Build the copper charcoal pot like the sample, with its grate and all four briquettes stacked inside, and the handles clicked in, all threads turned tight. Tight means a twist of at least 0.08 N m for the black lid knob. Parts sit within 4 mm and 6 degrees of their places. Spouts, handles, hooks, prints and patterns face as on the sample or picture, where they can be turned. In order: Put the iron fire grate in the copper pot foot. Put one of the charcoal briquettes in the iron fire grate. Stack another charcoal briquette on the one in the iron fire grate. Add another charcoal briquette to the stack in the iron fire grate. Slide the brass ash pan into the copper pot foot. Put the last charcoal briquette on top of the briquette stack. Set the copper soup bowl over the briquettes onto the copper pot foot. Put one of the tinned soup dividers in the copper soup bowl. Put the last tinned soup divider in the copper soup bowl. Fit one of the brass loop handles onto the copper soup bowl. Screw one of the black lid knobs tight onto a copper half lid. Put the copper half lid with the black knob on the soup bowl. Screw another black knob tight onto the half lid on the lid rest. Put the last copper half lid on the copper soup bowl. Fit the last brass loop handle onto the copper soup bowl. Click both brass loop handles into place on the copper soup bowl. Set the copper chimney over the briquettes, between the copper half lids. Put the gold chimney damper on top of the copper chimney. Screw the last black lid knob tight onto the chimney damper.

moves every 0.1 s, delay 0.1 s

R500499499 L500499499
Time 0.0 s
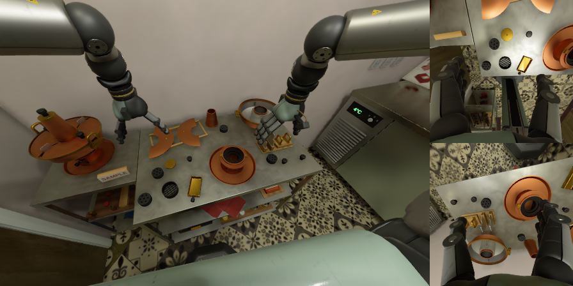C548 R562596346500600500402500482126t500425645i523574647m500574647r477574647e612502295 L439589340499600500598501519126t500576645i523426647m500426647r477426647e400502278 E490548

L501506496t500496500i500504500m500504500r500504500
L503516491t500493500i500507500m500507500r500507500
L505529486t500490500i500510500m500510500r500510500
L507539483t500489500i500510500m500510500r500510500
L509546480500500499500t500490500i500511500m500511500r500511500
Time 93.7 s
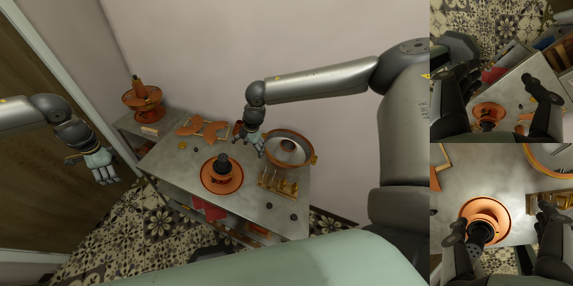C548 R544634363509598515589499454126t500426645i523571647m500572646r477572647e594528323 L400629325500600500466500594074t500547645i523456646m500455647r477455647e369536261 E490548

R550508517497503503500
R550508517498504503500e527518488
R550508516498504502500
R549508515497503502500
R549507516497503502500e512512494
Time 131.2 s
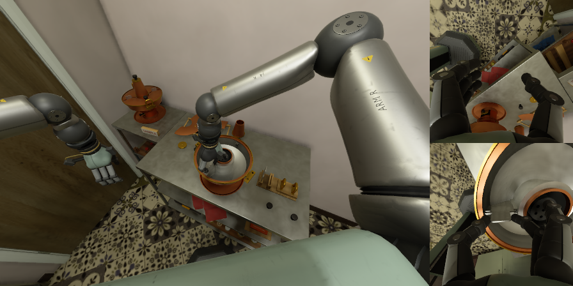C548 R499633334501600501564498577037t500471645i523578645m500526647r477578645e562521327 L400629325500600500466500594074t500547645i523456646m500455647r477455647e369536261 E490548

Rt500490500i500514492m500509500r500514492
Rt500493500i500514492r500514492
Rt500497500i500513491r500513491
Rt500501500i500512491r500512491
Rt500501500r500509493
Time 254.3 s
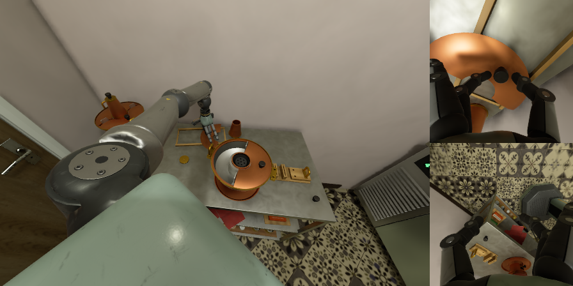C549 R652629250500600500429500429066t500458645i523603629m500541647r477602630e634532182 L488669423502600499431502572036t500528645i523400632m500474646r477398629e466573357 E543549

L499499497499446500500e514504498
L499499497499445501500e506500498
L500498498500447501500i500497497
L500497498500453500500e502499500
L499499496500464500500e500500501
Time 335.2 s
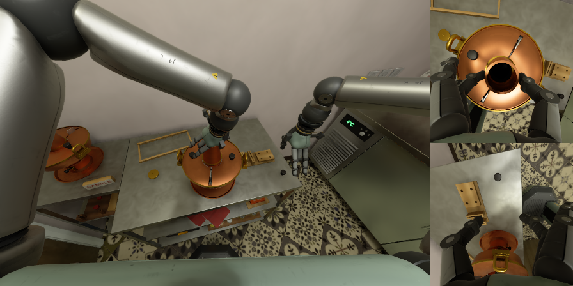C549 R583629347499600500515500401066t500457645i523600632m500541646r477602630e625529292 L498611345482591536591501542053t500537645i523420644m500466646r477420645e449507306 E499549

L499503499
L499504498
L498503498
L499498498
L498498498
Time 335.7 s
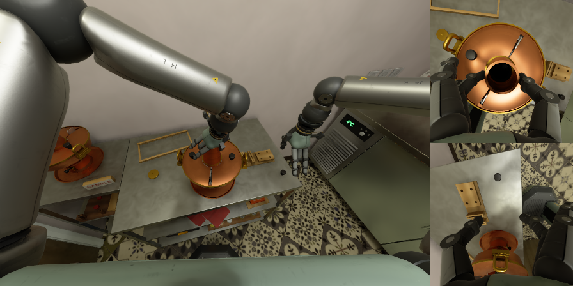C549 R583629347499600500515500401066t500457645i523600632m500541646r477602630e625529293 L498613345482591537591500542053t500537645i523420644m500466646r477420645e450508307 E499549

L498499499
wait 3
Lt500481495i500501500m500528492
L498499499t500491499m500513498
Lt500501500i500499500m500500501
Li500499500m500499500
Lt500501500
L498500499m500499500
Lt500501500m500498500
Lt500505500i500496498m500494500r500496498
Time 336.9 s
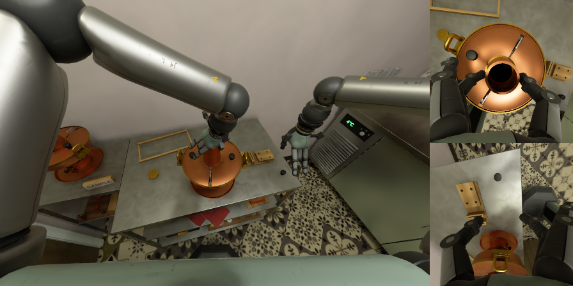C549 R583629347499600500515500401066t500457645i523600632m500541646r477602630e625529293 L498612345482591537591501542058t500539645i523420644m500464647r477420645e449508307 E499549

Lt500509500i500488493m500491500r500488493
Lt500509500i500487492r500487492
Lt500505500i500488492r500488492
Lt500501500i500490492r500489492
Li500491492r500490492
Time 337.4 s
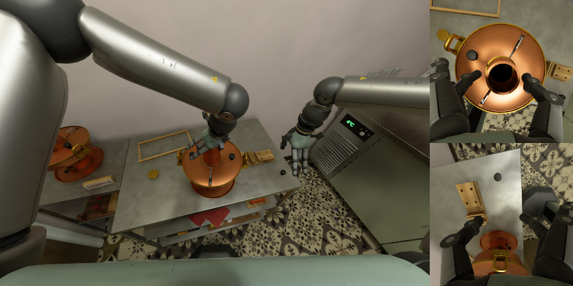C549 R583629347499600500515500401066t500457645i523600632m500541646r477602630e625529293 L498613345482591537591501542074t500547645i523405635m500455647r477405636e449508307 E499549

Li500493494
Li500495496r500496496
hold
Lr500498499
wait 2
L499491499
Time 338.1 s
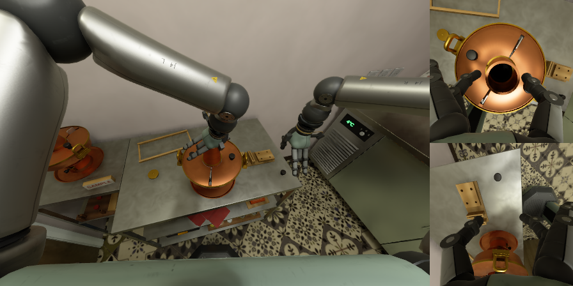C549 R583629347499600500515500401066t500457645i523600632m500541646r477602630e625529293 L498613345482591537591501542074t500547645i523397629m500455647r477397629e449508307 E499549

L499479499
L489472499499500499500
L475472500497500498500
L458481502495500498500
L448494503493500497500
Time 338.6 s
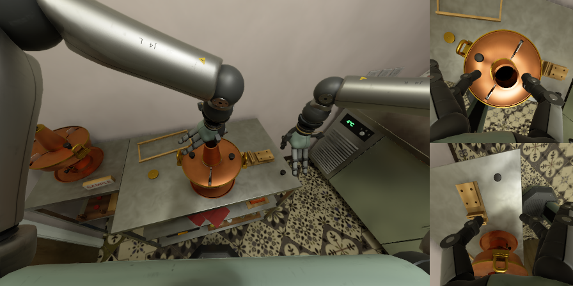C549 R582629347499600500515500401066t500457645i523600632m500541646r477602630e625529293 L493603345483592535591500542074t500547645i523397629m500455647r477397629e441503304 E499549

L444505503493500497500
L445513502493501497500e449510492
L447518502493501497500e454513492
L450522501494500497500
L450524501494500497500
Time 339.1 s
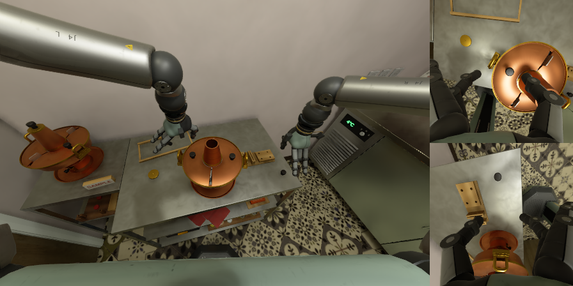C549 R583629347499600500515500401066t500457645i523600632m500541646r477602630e626529292 L466606346489597523591500541074t500547645i523397629m500455647r477397629e413506299 E499549

L449526502494500497500
L452529502494500498500e467529494
L457535501495500498500e472533497
L464541501496500498500e476539500
L468545501496500499500e481539502
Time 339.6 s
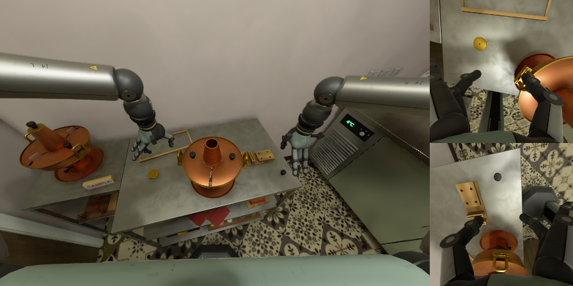C549 R583629347499600500515500401066t500457645i523600632m500541646r477602630e626529293 L438624348495599511591500541074t500547645i523397629m500455647r477397629e391524294 E499549

L470547501496500499500e485541502
L471546501497500499500e487538500
L471546500497500499500e491532500
L472545500497500499500e493533500
L475541500498500499500
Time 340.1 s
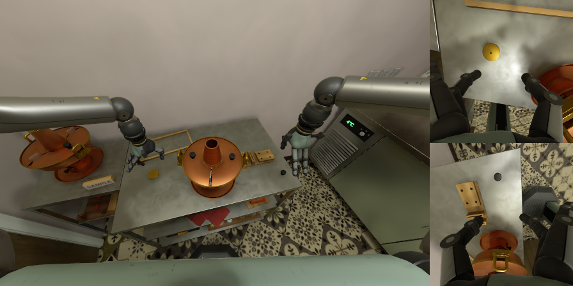C549 R583629347499600500515500401066t500457645i523600632m500541646r477602630e626529292 L423650348498600503591500541074t500547645i523397629m500455647r477397629e384544294 E499549

L479535499498500499500
L486527499499500499500
L494520499
L499512499
L500504499
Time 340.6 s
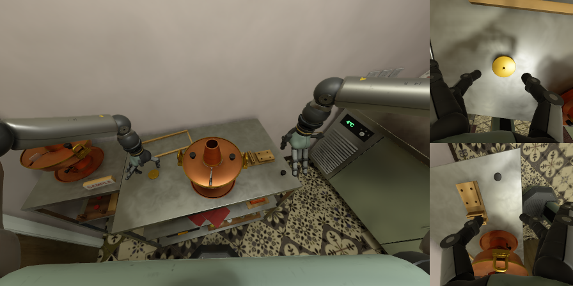C549 R583629347499600500515500401066t500457645i523600632m500541646r477602630e626529292 L415666348500600500591500541074t500547645i523397629m500455647r477397629e384552294 E499549

hold
L500499499
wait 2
L501499499
L502499499
L502499499
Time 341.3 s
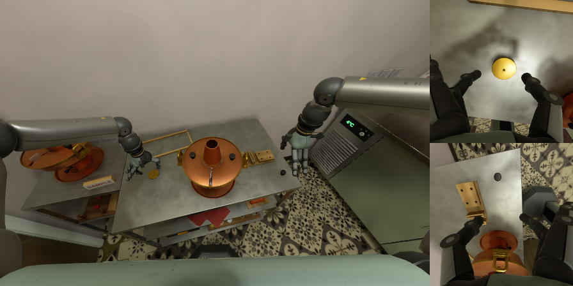C549 R583629347499600500515500401066t500457645i523600632m500541646r477602630e626529293 L415667348500600500591500541074t500547645i523397629m500455647r477397629e384553294 E499549

hold
hold
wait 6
L503505498
L505511498
L504515498
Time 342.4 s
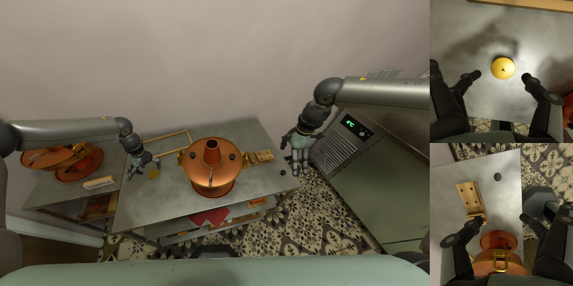C549 R583629347499600500515500401066t500457645i523600632m500541646r477602630e626529293 L416669348500600500591500541074t500547645i523397629m500455647r477397629e385554295 E499549

L502516499500500501500
L500515499
L500511498500500500500
L500506498
hold
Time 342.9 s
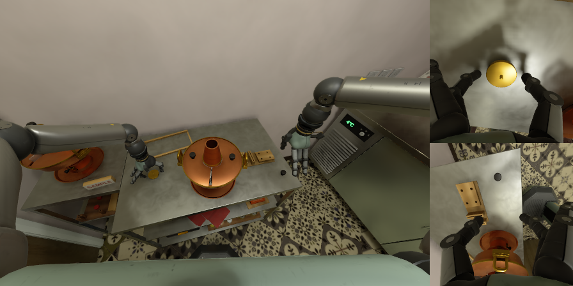C549 R583629347499600500515500401066t500457645i523600632m500541646r477602630e626529292 L417676348500600500591501541074t500547645i523397629m500455647r477397629e387558297 E499549

L500499499
hold
Lt500499500m500501500
Lt500496500m500505500
Lt500492500m500508500
Lt500489500m500511500
Lt500489500m500512500
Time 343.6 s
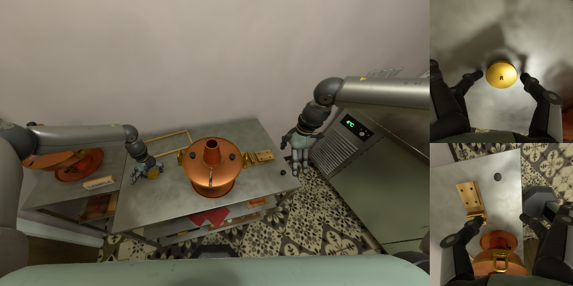C549 R583629347499600500515500401066t500457645i523600632m500541646r477602630e626529293 L417676348500600500591500541062t500541645i523397629m500462647r477397629e387558297 E499549

Lt500489500m500506500
Lt500495500m500500499
Lt500497499i500501501m500507498r500501501
Lt500494499i500506505m500515497r500505504
Lt500491498m500521496r500506505
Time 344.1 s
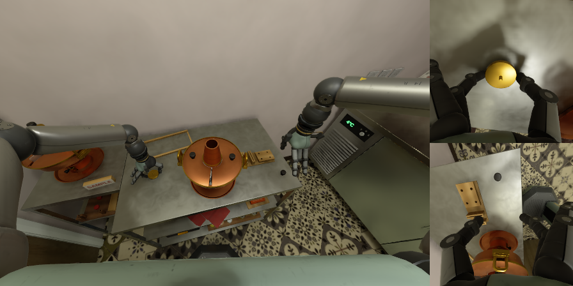C549 R583629347499600500515500401066t500457645i523600632m500541646r477602630e626529293 L417676348500600500591500541053t500536645i523398629m500465647r477398629e387558297 E499549

Lt500490498i500506505m500519496r500506505
Lt500488498i500506505r500506505
Li500506505m500518496r500506505
Li500507505r500507505
Li500506504r500507505
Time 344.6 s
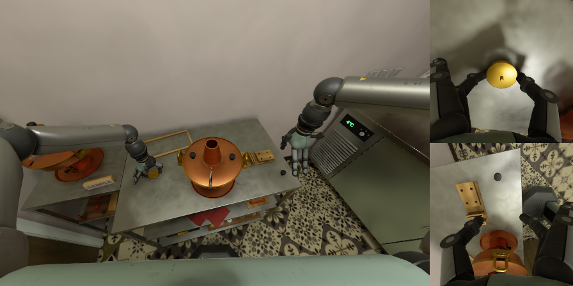C549 R583629347499600500515500401066t500457645i523600632m500541646r477602630e626529293 L417676348500600500591500541051t500536645i523407637m500467646r477406637e387558297 E499549

L500497499r500504503
L501487499i500504502r500504502
L503475499i500504502r500501500
L512462499i500504502
L521454498i500505503r500503502
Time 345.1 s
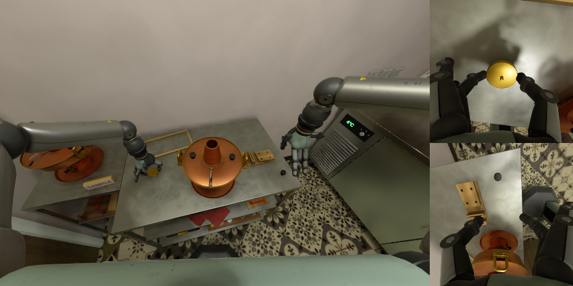C549 R583629347499600500515500401066t500457645i523600632m500541646r477602630e626529292 L419667348500600500591500541051t500536645i523415642m500467646r477413641e386553296 E499549

L526451499t500488497i500505502r500506503
L527450499e507474504
L527451498r500503501e511474506
L527450498i500503501r500503501e511475505
L527451498499500499500r500503501e512476505
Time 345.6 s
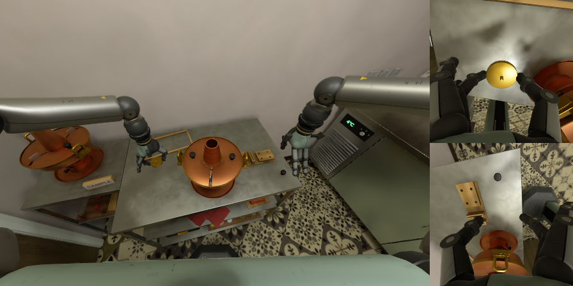C549 R583629347499600500515500401066t500457645i523600632m500541646r477602630e626529292 L433640347499600500591501541051t500536645i523420644m500467647r477419644e388539297 E499549

L527452498e514475505
L529452499e520468506
L532454499e524466506
L539460497e531466508
L545468497e534473510
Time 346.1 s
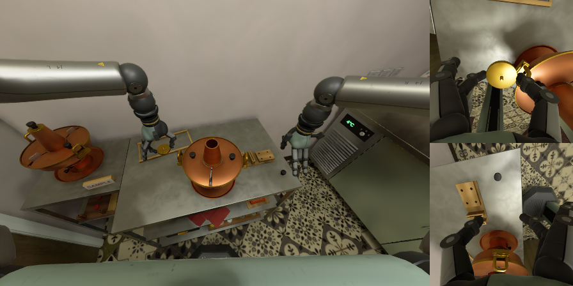C549 R583629347499600500515500401066t500457645i523600632m500541646r477602630e626529292 L450616347500600500591500541051t500536645i523422645m500467647r477421645e399522299 E499549

L547472497e536480512
L549473497e540477509
L548474497e542477507
L548476496
L549480496
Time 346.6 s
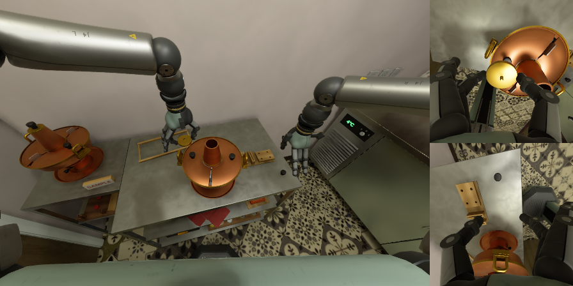C549 R583629347499600500515500401066t500457645i523600632m500541646r477602630e626529292 L477602346499600500591501541051t500536645i523422645m500467647r477421645e419510304 E499549

L549486497e544491506
L545492497e544490503
L536497497e536495502
L524503497
L511508498
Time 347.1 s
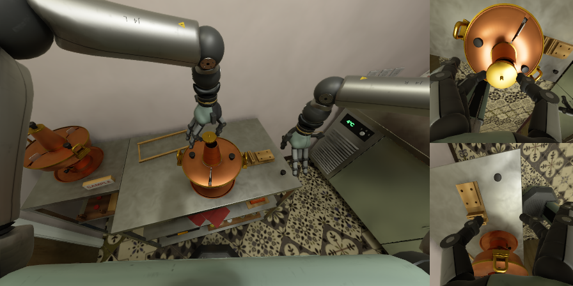C549 R583629347499600500515500401066t500457645i523600632m500541646r477602630e625529292 L497598346499600500591501541051t500536645i523422645m500467647r477421645e435506305 E499549

L502507499
hold
hold
hold
hold
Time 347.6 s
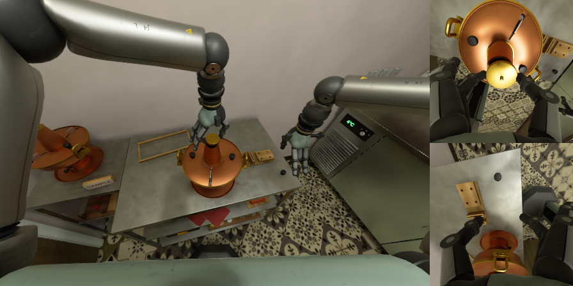C549 R583629347499600500515500401066t500457645i523600632m500541646r477602630e626529292 L499601346500600500591501541051t500536645i523422645m500467647r477421645e438508307 E499549

hold
hold
L497499498
hold
hold
hold
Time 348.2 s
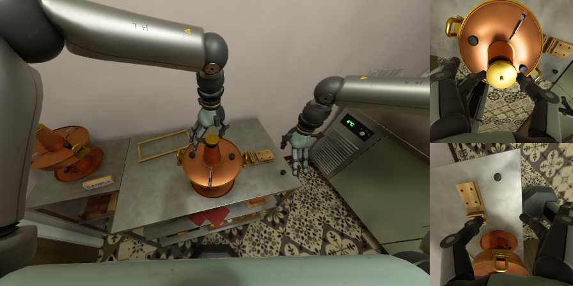C549 R583629347499600500515500401066t500457645i523600632m500541646r477602630e625529292 L499601345500600500591501541051t500536645i523422645m500467647r477421645e438508307 E499549

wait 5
L499500499
L498502499
L497504499
L496504499
L497504499
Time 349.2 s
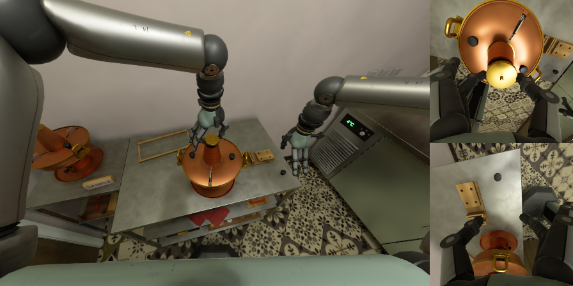C549 R583629347499600500515500401066t500457645i523600632m500541646r477602630e625529292 L499602346500600500591501541051t500536645i523422645m500467647r477421645e437509307 E499549

L498504499
L498505499
L498505498
L499504498
L499504499
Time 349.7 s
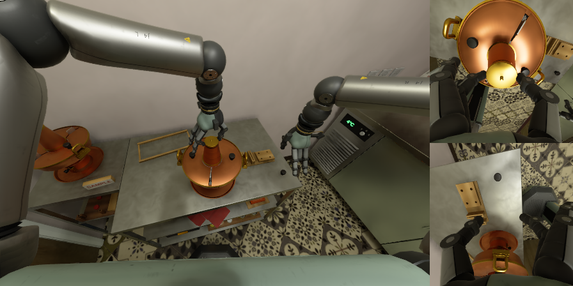C549 R583629347499600500515500401066t500457645i523600632m500541646r477602630e625529292 L498606346499600500591501541051t500536645i523422645m500467647r477421645e437510308 E499549

L499504499
L499503499
L499499499
hold
hold
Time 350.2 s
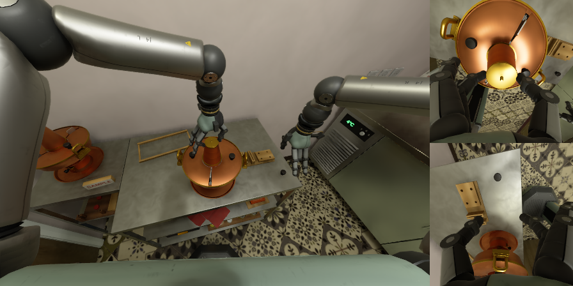C549 R583629347499600500515500401066t500457645i523600632m500541646r477602630e625529293 L498607346499600500591501541051t500536645i523422645m500467646r477421645e437511309 E499549

hold
hold
hold
R501504500500496500500t500501500i500503498m500499500 L498499498t500491498m500515497
R504511501500492500500t500505500m500495500e500510504 Lt500497499m500506499
R508518502500488499500t500508500m500492500e502516504 L499500499t500501500m500499500
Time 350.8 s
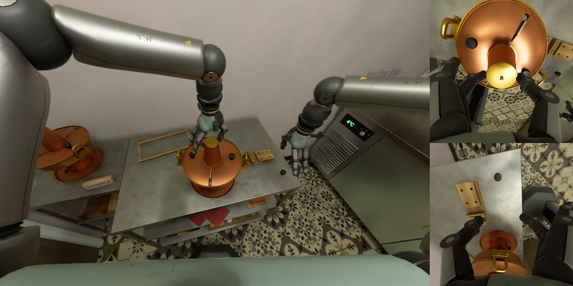C549 R583630347499600500518500402066t500457645i523600631m500541646r477602630e625529293 L498607346499600500591501541051t500536645i523422645m500467646r477421645e437511308 E499549

R510521504501486499500t500507500m500494500e501517505
R511524504501484500500i500499501m500493499r500499501e502519504 Lm500499500
R511525504501483500500t500501500i500501500m500499500r500501500e501518504 Lt500501500m500499500
R511525504500482499500t500503500m500497500e500518505 Lt500503500m500498500
R511524504500482499500t500503500m500496500e499518505 L499497498t500507500i500493497m500493500r500493497
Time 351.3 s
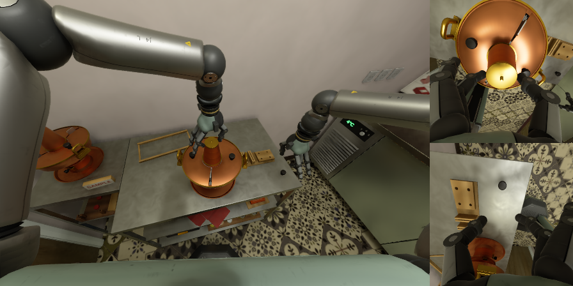C549 R589643350499600500547500411051t500464645i523603629m500533646r477603629e627540295 L498607346499600500591501541055t500538645i523422645m500465647r477421645e437511308 E499549

R511525504500483500500t500510498i500497502m500485497r500497502e497516506 L499487498t500509500i500484491m500491500r500487493
R511525504501483500500t500502500i500501499m500499500r500501499e496514506 L496477499t500506500i500483491r500486492
R511523504501483499500t500504500i500501499m500496500r500501499e498514505 L484476498500495500500i500485490m500496500r500487491
R511523503501484499500t500499501m500506502e497517505 L470482497499489500500i500489492r500488491
R507520503501487500500i500504497r500504497e496513505 L458496497500485500500i500493494r500490493
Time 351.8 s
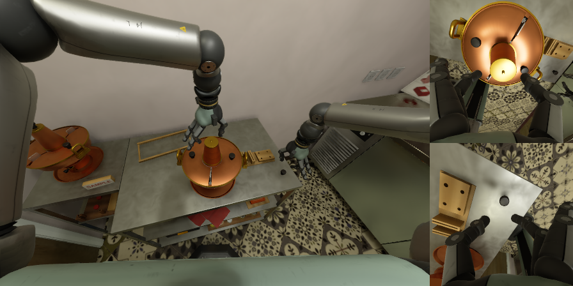C549 R595658353500600500573500431039t500470644i523600632m500526646r477600632e625548297 L494599345499600500589501546071t500545645i523404635m500456647r477406636e431507305 E499549

R505518501500489500500e497511505 L451509497500482500500i500495496
R502514501t500499500i500502498r500502498 L449516496500480500500
R501514500 L449520496500480500500i500497497
R500508499501500499500 L449522496500481500500i500498498r500498498
R500502498 L449523495500481500500
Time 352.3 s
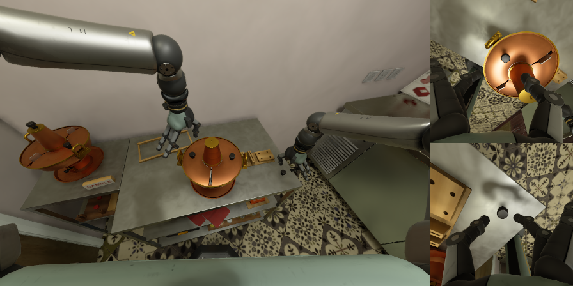C549 R598667354500600500581500441044t500469645i523602629m500530647r477602629e625553298 L468605344500600500568500573071t500545645i523398630m500456647r477400631e408513300 E499549

L449522495500481500500i500498498
L449522496500481500500e469515487
L448522496500480501500
L449521496500480501500
L450522496500481500500
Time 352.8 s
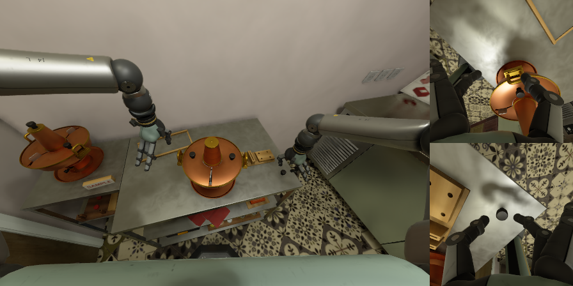C549 R598667354500600500581500441044t500468645i523602629m500530647r477602629e625552298 L444616342500600500541500591071t500545645i523399631m500456647r477399631e393520294 E499549

L452521497500482500500
L457519496500484501500
L464515497500487501500e486510489
L473511497500490500500e491506492
L482507498500492500500
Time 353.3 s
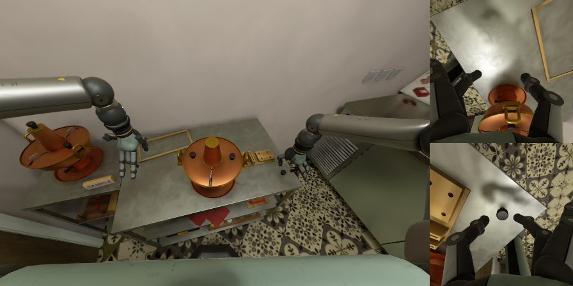C549 R598667354500600500581500441044t500468645i523602629m500530647r477602629e625553298 L419628340500600499508501600071t500545645i523399631m500456647r477399631e379529283 E499549

L490504498
hold
L500499499
hold
hold
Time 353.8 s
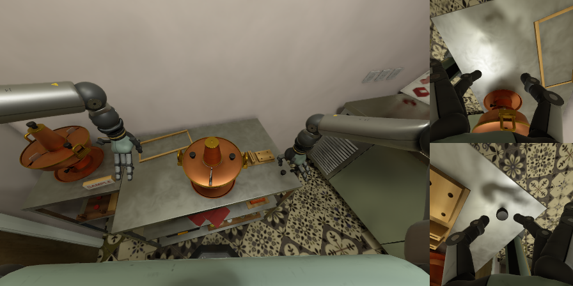C549 R598667354501600500581500441044t500468645i523602629m500530647r477602629e625553298 L415630340500600499503501600071t500545645i523399631m500456647r477399631e377530282 E499549

hold
hold
L501499499
hold
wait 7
R498503495500500501500
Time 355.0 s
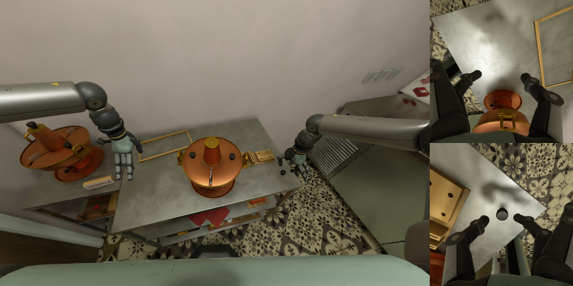C549 R598667354500600500581500441044t500468645i523602629m500530647r477602629e625553298 L415630340500600499503501600071t500545645i523399631m500456647r477399631e378530282 E499549

R497508492
R498513493
R499515496
R499514498
R499510499
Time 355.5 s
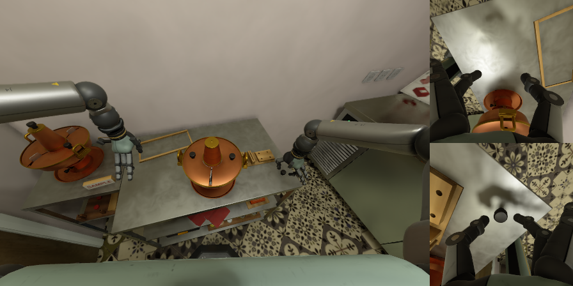C549 R597673352500600500581500441044t500468645i523602629m500530647r477602629e625555298 L415630340500600499503501600071t500545645i523399631m500456647r477399631e377530283 E499549

R500505499
L500499499
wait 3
Rt500502500m500498500
Rt500505500m500494500
Rt500509500m500491500
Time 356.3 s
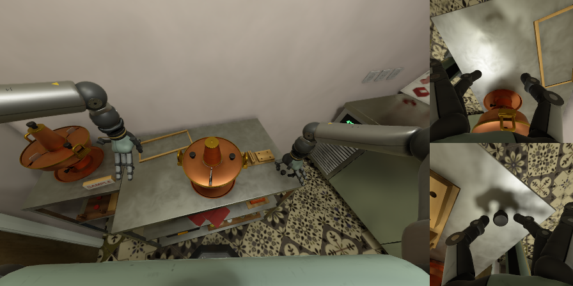C549 R597675352500600500581500441043t500469645i523602629m500529647r477602629e624557299 L415630340500600499503501600071t500545645i523399631m500456647r477399631e378530283 E499549

Rt500511500m500489500
Rt500512500m500489500
Rt500503499m500495498
Rt500506498i500496503m500488496r500496503
Rt500511495i500494505m500480491r500494505
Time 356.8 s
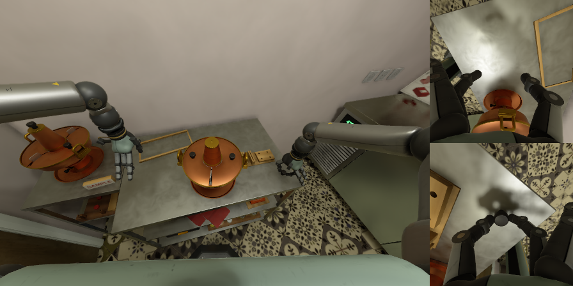C549 R597675352500600500581500441024t500478645i523602629m500520647r477602629e624557299 L415630340500600499503501600071t500545645i523399631m500456647r477399631e378530283 E499549

Rt500514495i500494505m500478491r500494505
Rt500515494i500494505m500478491r500494505
Rt500515495i500494505r500494505
Ri500493505r500493505
Ri500493504r500493504
